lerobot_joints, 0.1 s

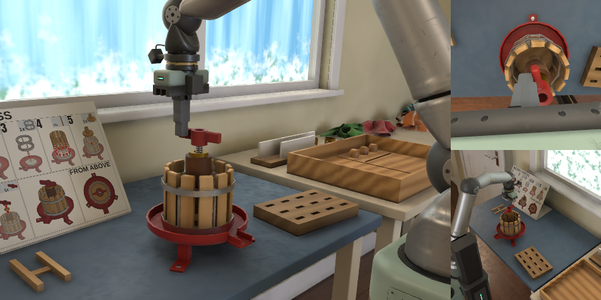R joints 82 23 11 93 -5 65 16, 186 -498 250, 0 1 -100, -100 -7 0, 0. Torso joints 489. Base. Camera 787 207 434, -70 -67 -23, -70 71 3
{"j1.pos": 82.3, "j2.pos": 22.7, "j3.pos": 11.2, "j4.pos": 93.4, "j5.pos": -4.8, "j6.pos": 64.7, "j7.pos": 16.3, "grip.pos": 0, "t1.pos": 488.8, "forward.pos": 0.0, "left.pos": 0.0, "turn_left.pos": 0.0}

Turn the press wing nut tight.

{"j1.pos": 85.2, "j2.pos": 22.5, "j3.pos": 10.1, "j4.pos": 93.8, "j5.pos": -4.3, "j6.pos": 64.2, "j7.pos": 12.1, "grip.pos": 0, "t1.pos": 488.9, "forward.pos": 0.1, "left.pos": 0.0, "turn_left.pos": 0.0}
